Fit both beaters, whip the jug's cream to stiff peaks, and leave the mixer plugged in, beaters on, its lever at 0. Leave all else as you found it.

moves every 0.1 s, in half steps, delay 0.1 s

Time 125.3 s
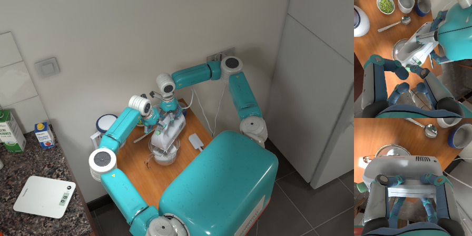C548 R487824541505600501598494520043t500471622i528500622m500527622r472500622e554769557 L472812521523591534550459576006t500500623i519500591m500481591r481500591e431766436

R501502498i460504474m503460474r540503472
R503502499i460504474m503460474r540503471
R503502499i460504474m503460474r540503471
R503502497i460504474m503460474r540503471
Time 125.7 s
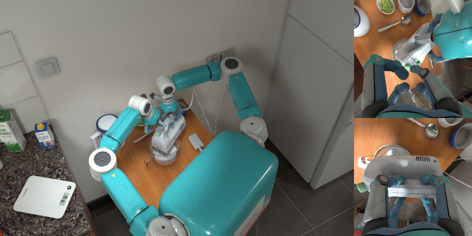C548 R487826541505600501598495520043t500471622i528500622m500527622r472500622e554770557 L472812521523591534550459576006t500500623i519500591m500481591r481500591e431766436

R501490498i460504474m503460474r540504472
R501488498i460504474m503460474r540504472
Ri460504474m503460474r540504472
Ri460504474m503460474r540504472
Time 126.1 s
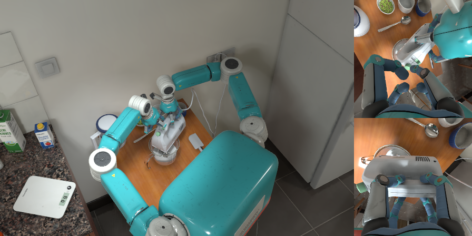C548 R487826541505600500598495520043t500471622i528500622m500527622r472500622e554771557 L472812521523591534550459576006t500500623i519500591m500481591r481500591e431766436

Ri460504474m503460474r540504472
Ri460504474m503460474r540504472
Ri460504474m503460474r540504472
R503494497i460504474m503460474r540504472
R503496497i460504474m503460474r540504472
R503498499t500527486i460504474m503460474r540504472
R501498498i460504474m503460474r540504472
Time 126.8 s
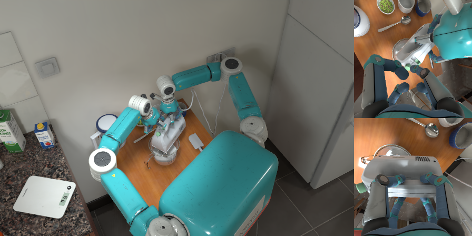C548 R487826541505600500598495520043t500471622i528500622m500527622r472500622e554771557 L472812521523591534550459576006t500500623i519500591m500481591r481500591e431766436

R501498498i460504474m503460474r540504473
Ri460504474m503460474r540504473
Ri460504473m503460473r539504472
Ri460504473m503460473r539504472
Ri460504474m503460474r539504473
